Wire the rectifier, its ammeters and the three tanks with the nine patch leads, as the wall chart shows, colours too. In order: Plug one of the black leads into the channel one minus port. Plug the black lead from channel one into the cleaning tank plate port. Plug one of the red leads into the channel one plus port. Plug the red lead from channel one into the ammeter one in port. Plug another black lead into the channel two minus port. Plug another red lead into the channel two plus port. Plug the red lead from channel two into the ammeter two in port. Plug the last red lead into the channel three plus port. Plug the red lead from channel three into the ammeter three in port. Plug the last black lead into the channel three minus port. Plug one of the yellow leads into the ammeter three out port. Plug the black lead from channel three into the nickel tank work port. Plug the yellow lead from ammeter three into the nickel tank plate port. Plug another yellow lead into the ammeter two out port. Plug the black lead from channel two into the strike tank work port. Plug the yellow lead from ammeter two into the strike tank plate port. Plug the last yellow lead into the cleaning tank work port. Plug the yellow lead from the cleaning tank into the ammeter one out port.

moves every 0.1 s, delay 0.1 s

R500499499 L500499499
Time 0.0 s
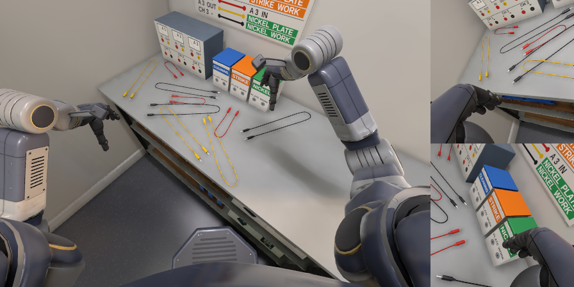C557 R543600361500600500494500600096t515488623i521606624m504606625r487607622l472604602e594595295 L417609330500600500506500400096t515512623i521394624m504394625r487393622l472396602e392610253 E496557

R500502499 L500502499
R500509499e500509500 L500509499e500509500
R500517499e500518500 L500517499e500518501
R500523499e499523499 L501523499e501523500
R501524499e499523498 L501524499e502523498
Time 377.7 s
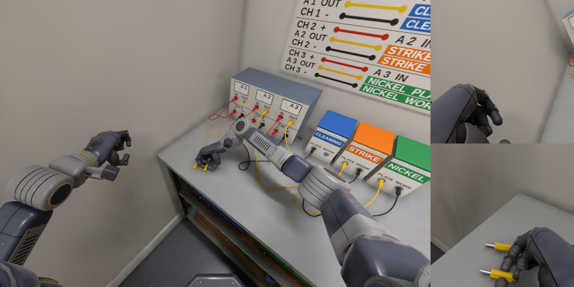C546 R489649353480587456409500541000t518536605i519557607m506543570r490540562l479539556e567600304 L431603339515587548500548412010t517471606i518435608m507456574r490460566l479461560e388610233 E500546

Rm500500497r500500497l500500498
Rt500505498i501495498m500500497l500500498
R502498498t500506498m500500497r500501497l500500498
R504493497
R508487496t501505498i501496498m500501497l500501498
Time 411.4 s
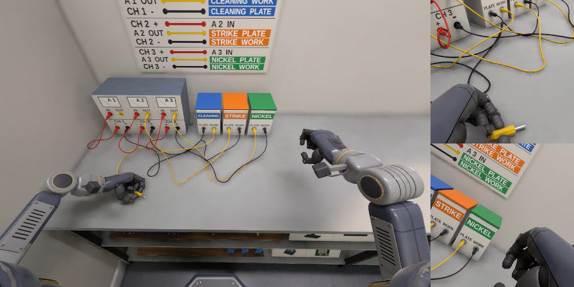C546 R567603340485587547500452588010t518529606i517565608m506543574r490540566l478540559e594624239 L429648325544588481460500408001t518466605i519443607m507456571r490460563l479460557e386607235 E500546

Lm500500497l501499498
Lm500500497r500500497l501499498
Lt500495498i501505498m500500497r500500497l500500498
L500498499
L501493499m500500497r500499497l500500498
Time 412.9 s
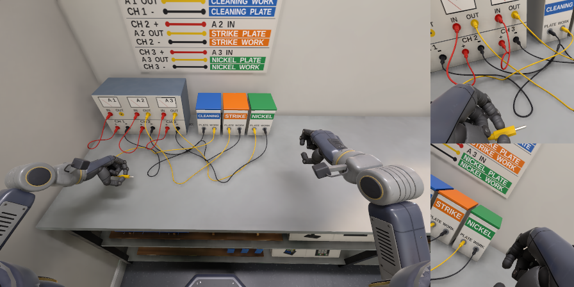C546 R567603340485587548500452588010t518529606i517565608m506543574r490540566l478540559e594624238 L420629333548588502506499400001t518465606i518443608m507456566r490458559l478459553e381599231 E500546

L481488512499472500500i501504498
L482488514500473500500t501497499i501504497m500499499l501500500
L483488516500473500500t501496499i501505497m500499498r500500498l500499499
L484489519499472500500i501505497l500499498e496499524
L484490521499471500500t500495498i501506497m500500498r499499498e496498532
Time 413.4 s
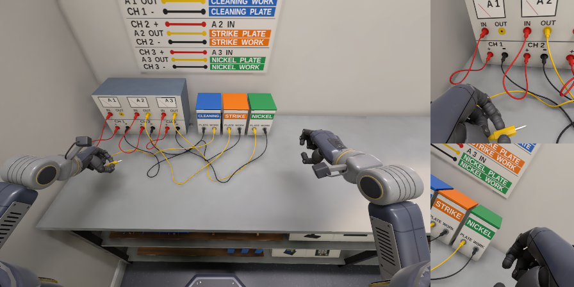C546 R567603340485587547500452588010t518529606i517565608m506543574r490540566l478540559e594624238 L409623342540588525555498417001t519466606i519444608m507455565r490458558l479459553e380598233 E500546

L484491524500471500500r499499498e499498538
L486491527500471500500t500494498i501506497l500500499e501496545
L487492530499471500500m500499499e503492552
L486494536499471500500e507489557
L487495543499472500500e514486563
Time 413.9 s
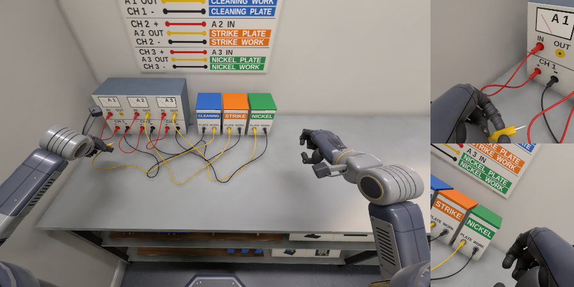C546 R567603340485587548500452588010t518529606i517565608m506543574r490540566l478540559e595624238 L400618358522589541591497459001t518465606i519444608m507455563r490457556l478459551e380596255 E500546

L490497547500474500500e520485562
L493499548500478500500e525484558
L495501544500484500500e526484549
L497501538500489501500
L498502532500493501500
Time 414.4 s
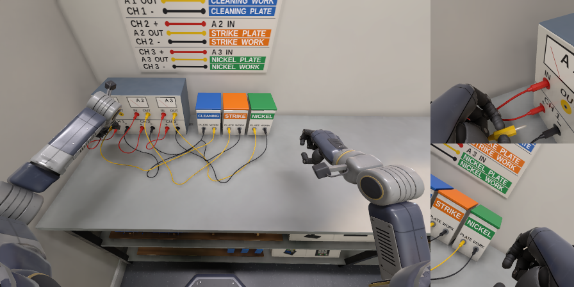C546 R567603339485587547500452588010t518529606i517565608m506543574r490540566l478540559e594624238 L394617384504589546600496498001t518465606i519444608m507455563r490457556l478459551e391588285 E500546

L499502526500496500500
L500501519500498500500
L500501513
L500500508t501495498
L499500503t501497499i501504498
